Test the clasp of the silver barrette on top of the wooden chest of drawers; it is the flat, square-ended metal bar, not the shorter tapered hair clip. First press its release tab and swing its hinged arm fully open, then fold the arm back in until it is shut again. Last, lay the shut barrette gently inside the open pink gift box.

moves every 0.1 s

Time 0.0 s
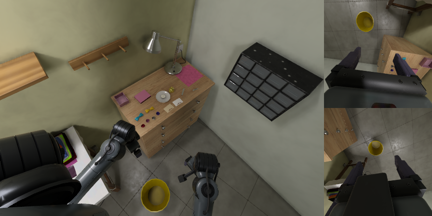C559 R537692278500600500561500421094e517649190 L463689307500600500439500579094e410643235 E552559

hold
B500500502
B501499507
B503498513
B505497520
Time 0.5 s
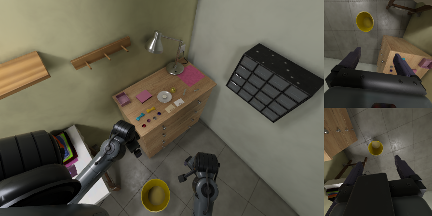C559 R537692278500600500561500421094e517649190 L463689307500600500439500579094e410643235 E552559

B506496527
B507495534
B508494540
B509493546
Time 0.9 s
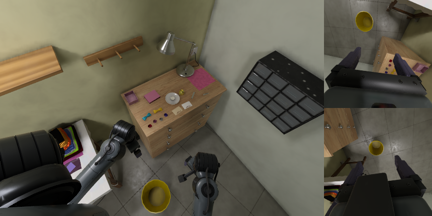C559 R537692278500600500561500421094e517649190 L463689307500600500439500579094e410643234 E552559

B510493551
B512492556
B513491561
B513491565
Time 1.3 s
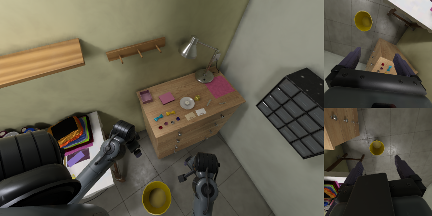C559 R537692278500600500561500421094e517649190 L463689307500600500439500579094e410643234 E552559

B514491569
B515490573
B516489576
B517489578
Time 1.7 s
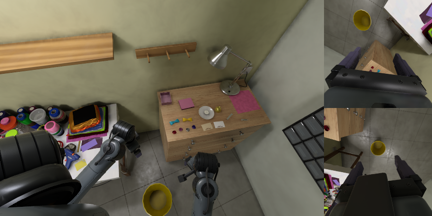C559 R538692278500600500561500421094e517649191 L463689307500600500439500579094e410643234 E552559

B517489580
B517489582
B517489582
B518489583
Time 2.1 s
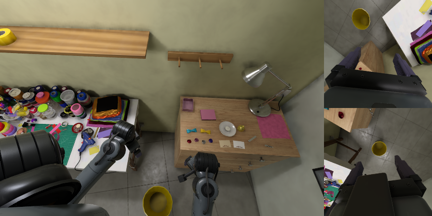C559 R537692278500600500561500421094e517649191 L463689307500600500439500579094e410643234 E552559

B518489583
B517489581
B516489579
B516489578
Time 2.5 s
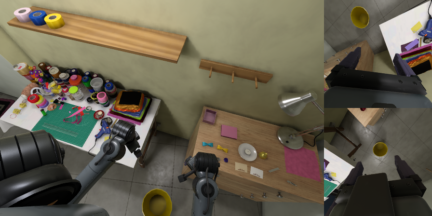C559 R537692278500600500561500421094e517649191 L463689307500600500439500579094e410643234 E552559

B516490576
B515490573
B514491569
B514491565
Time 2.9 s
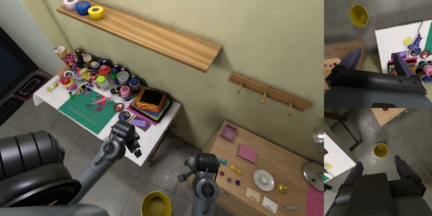C559 R537692278500600500561500421094e517649191 L463689307500600500439500579094e410643234 E552559

B513491560
B512492556
B510493551
B509494545
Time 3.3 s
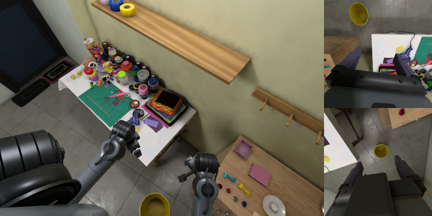C559 R538692278500600500561500421094e517649190 L463689307500600500439500579094e410643234 E552559

B508494539
B507495533
B505496526
B504497520
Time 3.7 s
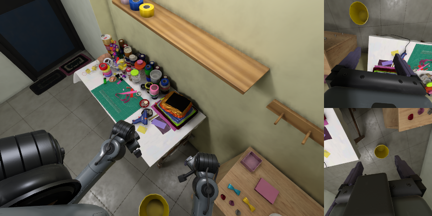C559 R538692278500600500561500421094e517649190 L463689307500600500439500579094e410643234 E552559

B503498513
B501499507
hold
hold
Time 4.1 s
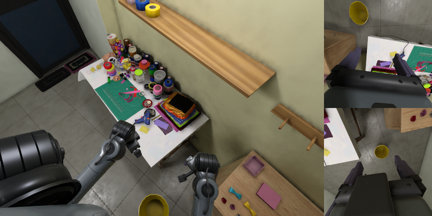C559 R537692278500600500561500421094e517649190 L463689307500600500439500579094e410643235 E552559

hold
hold
E493500
E474499
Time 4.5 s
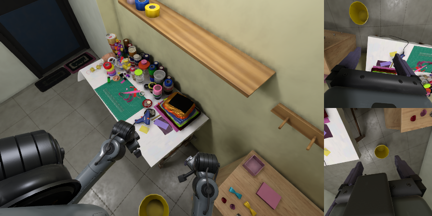C559 R537692278500600500561500421094e517649190 L462689307500600500439500579094e410643234 E552559

E445497
E415496
E387494
E364493
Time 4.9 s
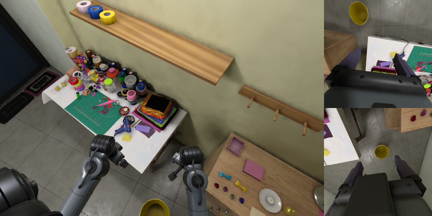C558 R522692287500600500583500445094e530650198 L441689292500600500417500555094e414643206 E533558

E349493
E342492
E344492
E355493
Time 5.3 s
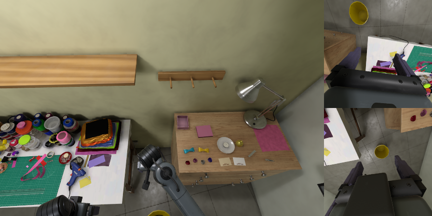C556 R483693289500600500600500509094e545650225 L417690242500600500400500491094e450643159 E495556

E373494
E397495
E428497
hold
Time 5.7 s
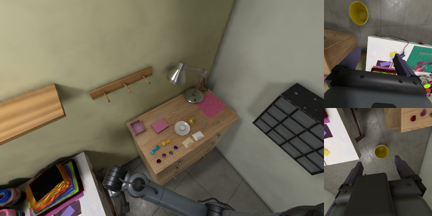C554 R458693275500600500584500555094e543651247 L423690202500600500417500445094e491644144 E466555

hold
hold
hold
hold
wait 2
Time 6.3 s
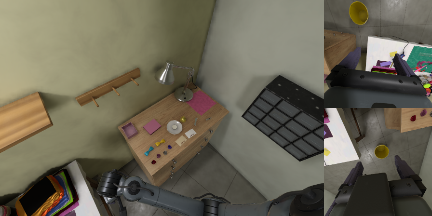C554 R456693272500600500580500560094e543651250 L425690198500600500420500440094e497644144 E463554

R507499508501501501460 L503496510504503503460
R514497517502503502460 L506492522508506507460
R522496527503504502460 L511489532511509510460
R526495533503505502460 L511485540514513513500
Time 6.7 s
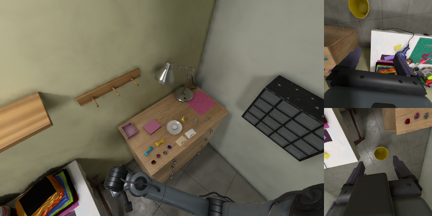C554 R461692279498600503582500557077e548652251 L427687206491599511415498447087e500642142 E463554

R531494538504506502460 L513482546517516515460
R534494541505506502469 L514480549518518517460
R534493542505506501500 L515480550518519517462e485491469
R533493541505506500500 L515479549518520517500e486493477
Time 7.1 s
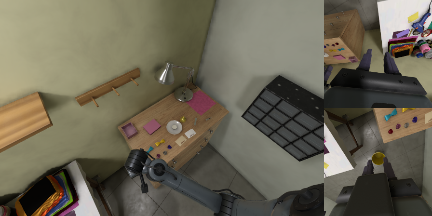C554 R476689297495599510587499549031e558653254 L433679227475588540406487469029e498637131 E463554

R534493542505507500500 L517479550519521518500e491495485
R535494542505507500500 L519480548519523518500e487498487
R534494541504507499500 L517480544518524518500
R534493542504507499500 L516480542518524518500
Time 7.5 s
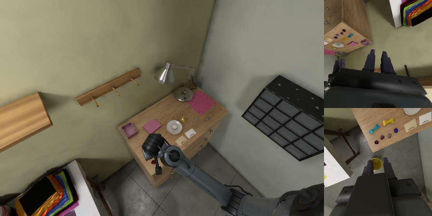C554 R491686315497599517592496540031e565653257 L441670248473565571406466495020e492636126 E463555

R535492542504507499500 L516481541518525518500
R536493542504507498500 L517481539518526518500
R534493542504508498500 L517482537518526518500
R534493541504508498500 L517482536518526518500
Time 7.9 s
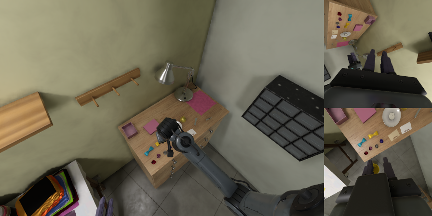C554 R507683334501597522596492529031e569653261 L448661265490538592421441516020e475641126 E463554

R535493541503508499500 L518482536518526517500
R535493541502508499500 L518482537519526515500
R535493541502509499500 L519481538519526514500
R535493541502509499500 L520481538519526513500
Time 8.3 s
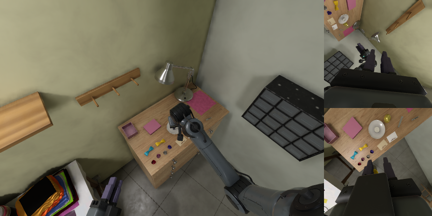C554 R523680352506597525598490516031e570651267 L457653281522512597446419522020e454646139 E463555

R535493540501509499500 L520481537519526511500
R535493540500509499500 L520480538519527509500
R534493541499510500500 L521480540518527508500
R534493540499510501500 L522480540516527508500
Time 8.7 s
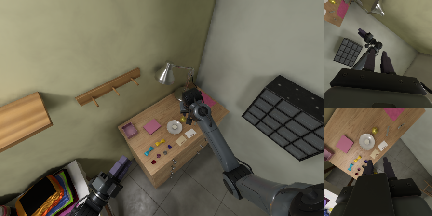C554 R538677370510597524599489501031e569648277 L467645298559491580466407514020e435648166 E463555

R534493538498510502500 L521481539514526508500
R532494537497510502500 L520482538513526508500
R529494535496509503500 L519483536510524509500
R528494533496509504500 L518484535508521509500
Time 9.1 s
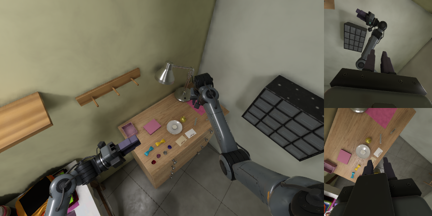C554 R553674387509598518599493487031e567641291 L477637314586487549482402506020e422634204 E463555

R526495529495509504500 L517486532506518508500
R523495526494508504500 L515488531504515508500
R521495524493507504500 L514489530503513508500
R517497519493506505500 L510490526502510507500
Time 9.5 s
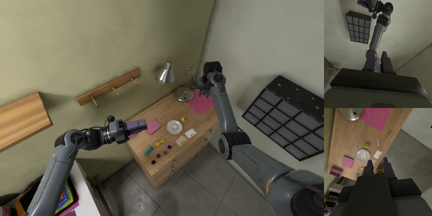C554 R563672399504600507597497475031e566630305 L484631328597494525494400501020e426606236 E463554

R512497513493505505500 L507492521501506506500
R506499506495503503500 L503497511500503504500
L501500504500501502500e510492507
hold
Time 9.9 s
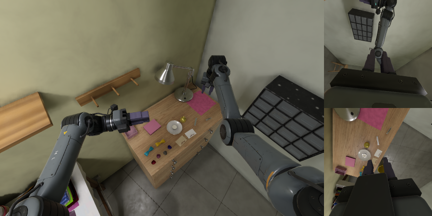C554 R566671402500600500596500470031e566622312 L486629333598500519500400500020e435595246 E463555

L500500500
hold
R500502500 L500502500
R500506500e500506500 L500506500e500506500
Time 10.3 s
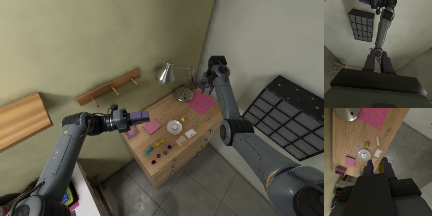C554 R566672402500600500596500470031e566623312 L486629334598500520500400500020e436595246 E463554

R500510499e500512500 L500510499e499511500
R500513499e500515500 L500513499e499514500
R500516500e500517500 L500516500e500517500
R500520501e500520500 L500520501e500520500
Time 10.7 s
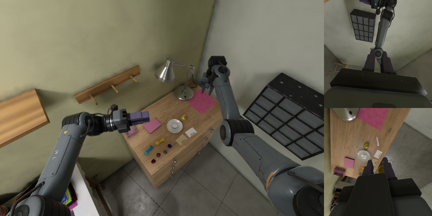C554 R566672402500600500596500470031e566623312 L486629333598500520500400500020e435595246 E463554

R500523500e500521500 L500523500e501522500
R500526500e500521500 L500526500e502522500
R500523500e500520500 L500523500e502521500
R500521500e500520500 L500521500e501521500
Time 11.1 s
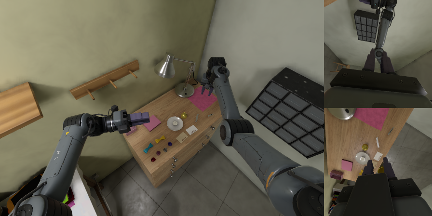C554 R566673402500600500596500470031e566623312 L486631333598500519500400500020e436595246 E463554

R500520500e500521500 L500520501e500521500
R500520500e500521500 L500521500e500521500
R500521500e500521500 L500521500e500521500
R500521500e500521500 L500521500e500521500
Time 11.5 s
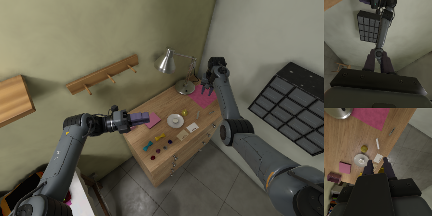C554 R566673402500600500596500470031e566623312 L486631333598500520500400500020e436595246 E463554

R500520500e500521500 L500520500e500520500
R500520500e500520500 L500520500e500521500
R500520500e500520500 L500520500e500520500
R500519500e500520500 L500519500e500520500
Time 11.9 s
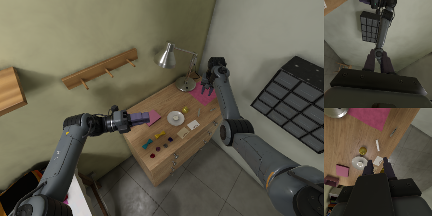C554 R567673402500600500596500470031e566623312 L486631333598500520500400500020e436595246 E463555

R500520500e500520500 L500520500e500521500
R500520500e500520500 L500520500e500520500
R500519500e500520500 L500519500e499520500
R500520500e500520500 L500520500e500520500
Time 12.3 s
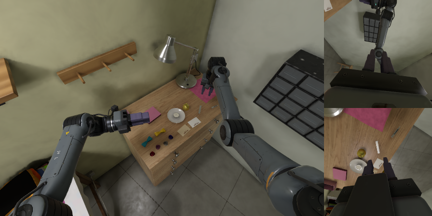C554 R567673402500600500596500470031e566623312 L486631333598500520500400500020e436595246 E463554

R500520500e500520500 L500520500e500520500
R500520500e500520500 L500520500e500520500
R500520500e500520500 L500520500e500520500
R499520500e500520500 L500520500e500520500
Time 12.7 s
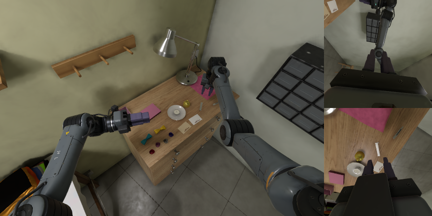C554 R567673402500600500596500470031e566623312 L486631333598500520500400500020e436595246 E463555

R500520500e500520500 L500520500e500520500
R500520500e500520500 L500520500e500520500
R500520500e500520500 L500520500e500520500
R500520500e500520500 L500520500e500520500
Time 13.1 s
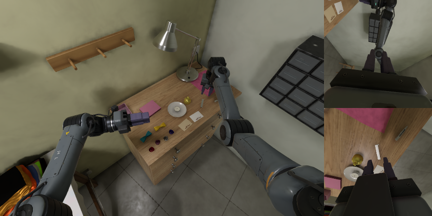C554 R566673402500600500596500470031e566623312 L486631333598500520500400500020e436595246 E463554

R500519500e500520500 L500519500e500520500
R500519500e500520500 L500519500e500520500
R500520500e500520500 L500520500e500520500
R500519500e500520500 L500519500e499520500
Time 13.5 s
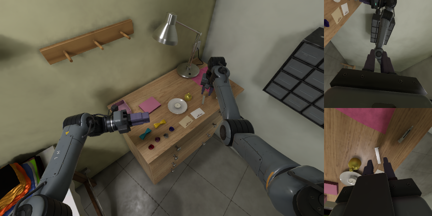C554 R566673402500600500596500470031e566623312 L486631333598500520500400500020e436595246 E463555

R500515500e500520500 L500516500e498519499
R500511500e500516500 L499511500e497515500
R500507501e500510500 L499507500e499509500
L500503501e499504499
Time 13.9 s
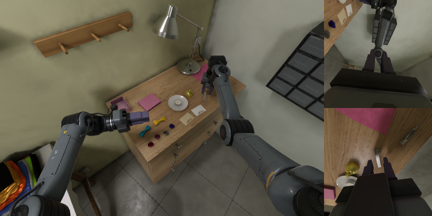C554 R566671402500600500596500470031e566623312 L486629333598500520500400500020e435595246 E463555

R500501500 Le500501500
L500501500
hold
hold
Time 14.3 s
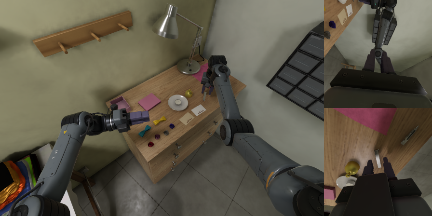C554 R566671402500600500596500470031e566623312 L486629333598500520500400500020e435595246 E463555

R502497507
R504495513
R505501512
R503511508
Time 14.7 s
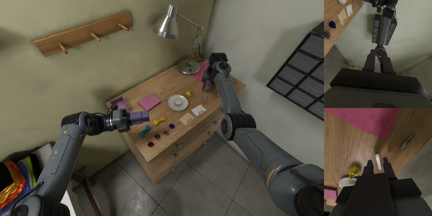C554 R568670406500600500596500470031e567618315 L486629334598500520500400500020e435595246 E463554

R501510502
R500503500
hold
hold
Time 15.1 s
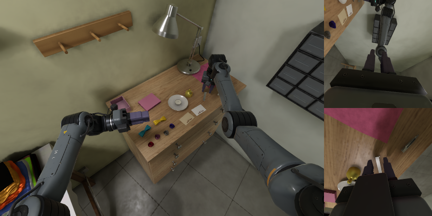C554 R568673407500600500596500470031e567616316 L486629333598500520500400500020e435595246 E463555

R500501500
R500503500
R500504500
R500505501
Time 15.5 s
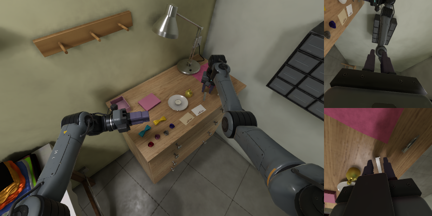C554 R568674407500600500596500470031e567616316 L486629333598500520500400500020e435595246 E463554

R500505501
R500505500
R500505500
R500505500
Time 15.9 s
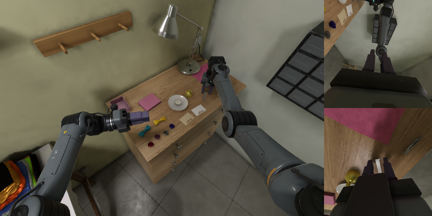C554 R568676407500600500596500470031e567616317 L486629333598500520500400500020e435595246 E463554

R500505500
R500505500
R500505500
R500504500
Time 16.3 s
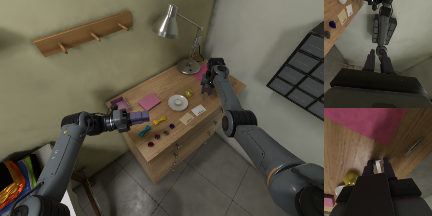C554 R568678407500600500596500470031e567615317 L486629333598500520500400500020e435595246 E463554

R500503500
R500502500
R500502500
R500502500
R500503500
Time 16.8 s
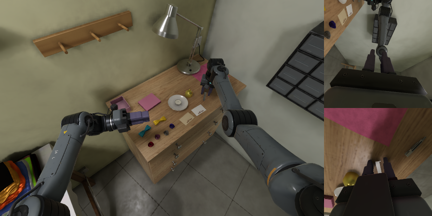C554 R568679407500600500596500470031e567615317 L486629333598500520500400500020e435595246 E463554

R500504500
R500500500
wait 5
R500500500500500500468
hold
hold
hold
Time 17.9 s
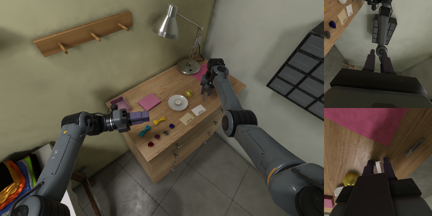C554 R568679407500600500596500470025e567615317 L486629333598500520500400500020e435595246 E463554

hold
hold
hold
hold
R500499501503500498500
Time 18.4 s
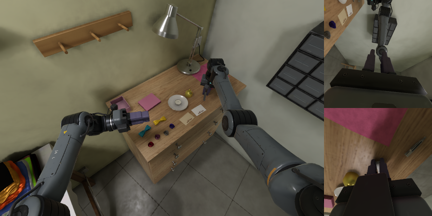C554 R568679407500600500596500470013e567615317 L486629333598500520500400500020e435595246 E463554

R500496502507499497500
R500493501509498496500
R501490501510497496500
R500487502513496495500
